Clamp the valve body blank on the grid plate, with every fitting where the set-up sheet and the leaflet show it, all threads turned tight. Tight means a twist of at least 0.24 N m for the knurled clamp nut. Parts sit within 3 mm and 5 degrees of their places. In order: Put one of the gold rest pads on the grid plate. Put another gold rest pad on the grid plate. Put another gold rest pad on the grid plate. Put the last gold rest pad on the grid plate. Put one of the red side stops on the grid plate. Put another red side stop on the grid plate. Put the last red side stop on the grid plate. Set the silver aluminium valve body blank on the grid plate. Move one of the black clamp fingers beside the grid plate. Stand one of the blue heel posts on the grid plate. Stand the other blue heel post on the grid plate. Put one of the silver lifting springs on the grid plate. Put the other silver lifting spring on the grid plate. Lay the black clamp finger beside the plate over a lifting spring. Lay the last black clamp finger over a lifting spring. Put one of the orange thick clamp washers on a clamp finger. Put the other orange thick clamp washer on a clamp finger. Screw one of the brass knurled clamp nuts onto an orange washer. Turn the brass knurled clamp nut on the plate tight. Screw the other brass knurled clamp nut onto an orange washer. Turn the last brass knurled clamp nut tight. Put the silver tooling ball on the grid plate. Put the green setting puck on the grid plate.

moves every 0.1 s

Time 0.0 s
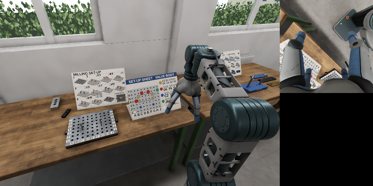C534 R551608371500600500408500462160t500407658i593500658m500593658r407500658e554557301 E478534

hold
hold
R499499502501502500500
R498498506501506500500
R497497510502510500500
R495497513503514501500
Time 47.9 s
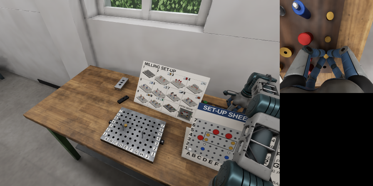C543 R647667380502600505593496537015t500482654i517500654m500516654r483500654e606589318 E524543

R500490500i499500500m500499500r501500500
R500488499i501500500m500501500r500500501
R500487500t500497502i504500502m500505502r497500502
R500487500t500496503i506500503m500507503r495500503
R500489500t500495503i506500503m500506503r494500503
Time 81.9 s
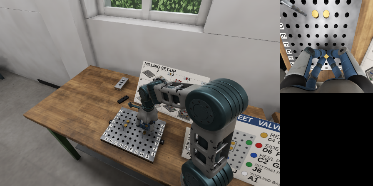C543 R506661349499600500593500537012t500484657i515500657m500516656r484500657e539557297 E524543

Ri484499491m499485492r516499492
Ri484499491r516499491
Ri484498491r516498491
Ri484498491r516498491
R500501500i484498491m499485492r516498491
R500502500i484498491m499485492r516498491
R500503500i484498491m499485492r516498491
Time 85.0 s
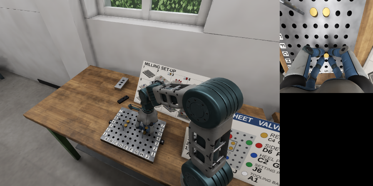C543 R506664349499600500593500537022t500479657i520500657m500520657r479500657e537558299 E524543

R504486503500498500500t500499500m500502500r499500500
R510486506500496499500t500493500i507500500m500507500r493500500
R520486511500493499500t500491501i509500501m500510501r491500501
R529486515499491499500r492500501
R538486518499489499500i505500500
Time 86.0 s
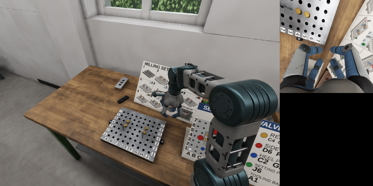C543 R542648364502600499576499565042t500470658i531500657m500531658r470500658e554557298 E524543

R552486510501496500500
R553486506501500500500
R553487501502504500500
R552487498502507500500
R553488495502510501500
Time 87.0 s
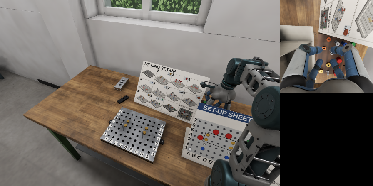C543 R599637363500600506592498538042t500470658i531500657m500531658r470500658e576557292 E524543

R552508507500515500500e526510515
R550514511499514500500
R543521515498512500500
R536525517498510499500
R528526517498507499500
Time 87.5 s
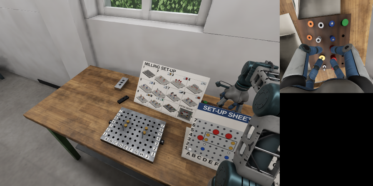C543 R623647370500600502599500517042t500470658i531500657m500531658r470500658e589566304 E524543

R521524515498505500500
R514521512499503500500
R508517508500502500500
R504513504
R501510502
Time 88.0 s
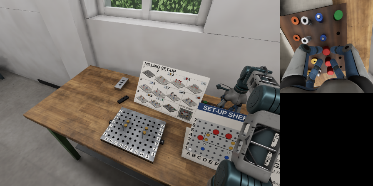C543 R629656374499600500599501512042t500470658i531500657m500531658r470500658e595574312 E524543

R500506500
hold
hold
R499503500
R499508500
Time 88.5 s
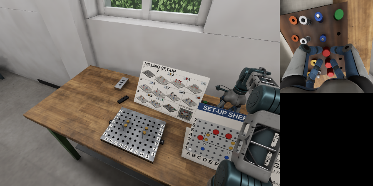C543 R628658374500600500599500512042t500470658i531500657m500531658r470500658e595574313 E524543

R499510500
R500509500t500506500i495500500m500494500r505500500
R500507500
R500505500t500506500m500494500r505500500
R500503500t500506500i495500500m500494500r505500500
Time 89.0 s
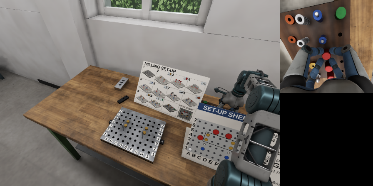C543 R628662374500600500599500512029t500476658i526500657m500525658r475500658e595575313 E524543

Rt500506500i495500500m500494500r505500500
Rt500501500m500499500r505500500
Rt500500499i495500500r500500499
Rt500506497i496500498m500492497r506500497
Rt500511496i489500495m500485494r513500494
Rt500512496i488500494m500484493r515500494
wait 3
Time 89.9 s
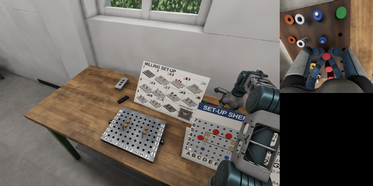C543 R628662374500600500599500512025t500479658i522500657m500523658r478500658e595576314 E524543

R500491500
R499481500
R495472497500499499500t500511494i487500493m500483492r515500493
R490466493500496499500t500512494i486500493m500482491r516500492
R479464488501493500500t500513493i484500492m500480490r518500491
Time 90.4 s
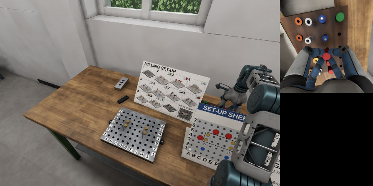C543 R626652373501600500599499515024t500479658i521500657m500522658r478500658e593571310 E524543

R469464483502491500500t500514494i483500492m500479490r519500491
R461468481502490500500
R456472483501491500500
R452477488500494501500
R450480493500498501500
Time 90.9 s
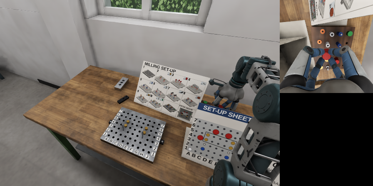C543 R605636365500600504596498529024t500479658i521500657m500522658r478500658e580559295 E524543

R448485502500503501500
R447491509500507501500e480498500
R447496513499511501500e481500508
R448499515498513501500
R447501514498513501500
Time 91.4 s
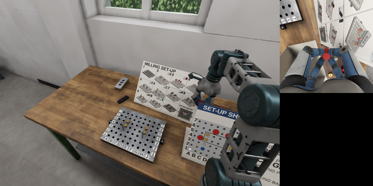C543 R577632369500600503599500515024t500479658i521500657m500522658r478500658e568557296 E524543

R446503511498512501500
R447504507499511501500
R447504504499509501500
R446504501499508501500
R446503499499507500500
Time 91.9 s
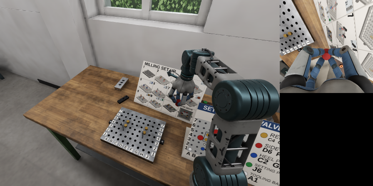C543 R548634372499600500600501496024t500479658i521500657m500522658r478500658e555558301 E524543

R446503497499506500500
R446503495499505500500
R446503493499504501500
R447502491500503501500
R447501490500502500500
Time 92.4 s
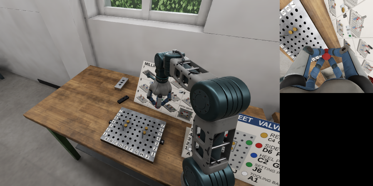C543 R519636369499600499599501487024t500479658i521500657m500522658r478500658e542558302 E524543

R447501489500502500500
R447501489
R448502488
R448504487
R448507486501500500500
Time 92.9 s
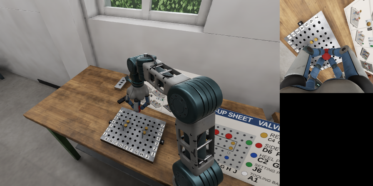C543 R491637363499600499599500485024t500479658i521500657m500522658r478500658e527560303 E524543

R451512486
R455518487501499500500
R465524490
R476528493e485508506
R488528496e492507506
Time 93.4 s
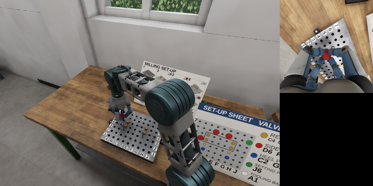C543 R470648357500600500599500486024t500479658i521500657m500522658r478500658e515563304 E524543

R496524498e495505506
R498518499
R500512500
hold
R501501500
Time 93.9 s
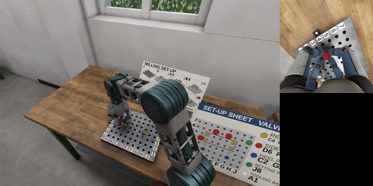C543 R468657357500600500599500486024t500479658i521500657m500522658r478500658e513565306 E524543

R500499500
hold
hold
R501500500
R500501500
R500502500t500513494m499480490
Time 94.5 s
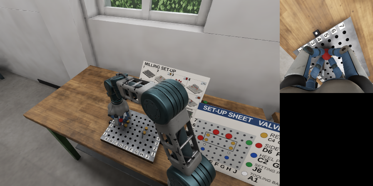C543 R468658357500600500599500486024t500479658i521500657m500522658r478500658e512565306 E524543

R500503500m499480490
R501504500m499480490
R501504500m499480490
R500504500m499479490
R500504500m499480490
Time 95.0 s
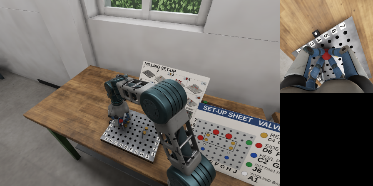C543 R468660357500600500599500486024t500479658i521500657m500522658r478500658e512566307 E524543

R500504500m499480490
R500503500m499480490
Ri483500491m499480490r519500490
R500500500m499480490
Rm499480490
Rm499480490
R500500500t500510496i487500494m499484493r514500494
Rt500503499i496500498m500495498r505500498
Rt500499500i501500500m500501500r499500500
Rt500497500i503500500m500503500r497500500
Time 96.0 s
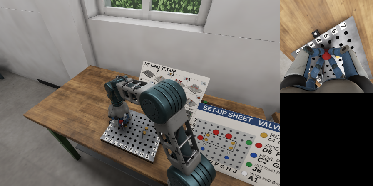C543 R468661357500600500599500486027t500478658i523500657m500524658r476500658e512566307 E524543

Rt500495500i505500500m500505500r495500500
Rt500492499i507500500m500506499r493500499
Rt500495499i504500500m500504499r496500499
Rm500501499r499500500
hold
Rt500501500
R500498499
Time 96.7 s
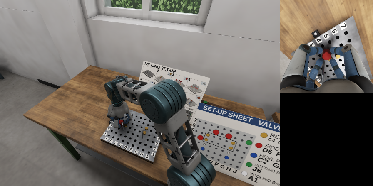C543 R468662357500600500599500486039t500471657i529500657m500529657r471500658e512566307 E524543

R500491499
R501483500t500498500i502500500m500502500r498500500
R504473502500499500500
R509466504500498500500m500501500
R520464508500496500500
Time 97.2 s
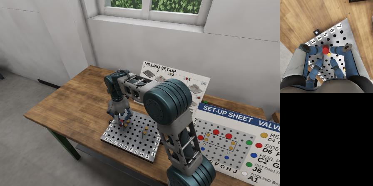C543 R470651358499600500599501487042t500470657i530500657m500530657r470500658e515563305 E524543

R531468512499495499500
R541475516499493499500
R547482518499492499500
R552489518499492500500
R554493517498492500500
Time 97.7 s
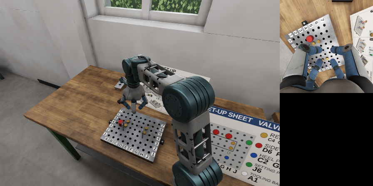C543 R492638366500600499600500500042t500470657i531500657m500530657r470500658e528561305 E524543

R554496515498492500500
R554498514499492500500
R555499511500493500500
R556498509500493500500
R556498507500494500500
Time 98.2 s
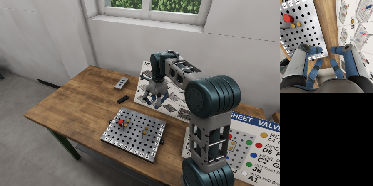C543 R521637372500600498599501515042t500470657i531500657m500530657r470500658e542560306 E524543

R556499504500494501500
R556499501500494501500
R557499498500494501500
R556499496500495501500e530499492
R556500493501494501500e530499490
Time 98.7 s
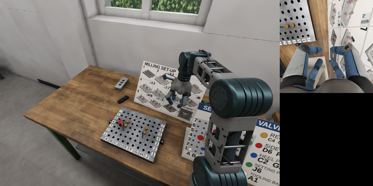C543 R552636373498600498597503525042t500470657i531500657m500530657r470500658e558559303 E524543

R555501489501494500500e528498487
R554502485501494500500e526497485
R553502483501494500500
R554503482501494501500
R553505482501494500500
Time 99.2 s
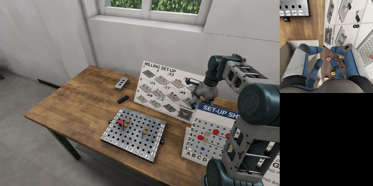C543 R581638365497600500593503537042t500470657i531500657m500530657r470500658e572558296 E524543

R554506483502495500500
R554508487501496500500
R555509492500498499500
R554511499
R554512504
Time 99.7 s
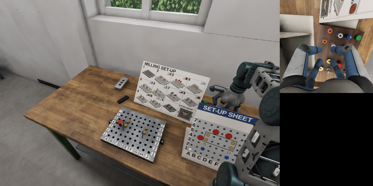C543 R610642360497600501590502543042t500470657i531500657m500530657r469500658e585560294 E524543

R553513509500502498500
R551515512
R544516514500503498500
R538517513500503498500
R527517511500502498500
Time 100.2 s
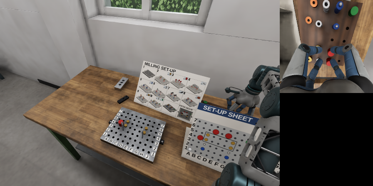C543 R635650365499600500592501539042t500470657i531500657m500530657r469500658e599571305 E524543

R518517509500502498500
R508515506
R502512502
R500506500
hold
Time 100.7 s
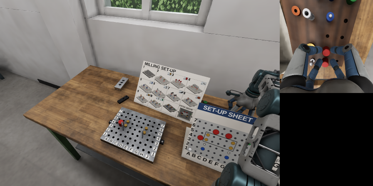C543 R641657368500600500593500538042t500470657i531500657m500530657r469500658e602576309 E524543

hold
R499504500
R499509500
R500511500
R500509499t500505500i495500500m500495500r505500500
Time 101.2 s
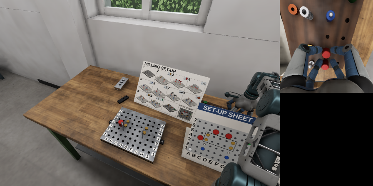C543 R640661368500600500593500537042t500470657i530500657m500530657r470500658e602576309 E524543

R500507499
R500505500t500505500m500495500r505500500
Rt500505500i495500500m500495500r505500500
R500501500t500505500i495500500m500495500r505500500
Rt500505500i495500500m500495500r505500500
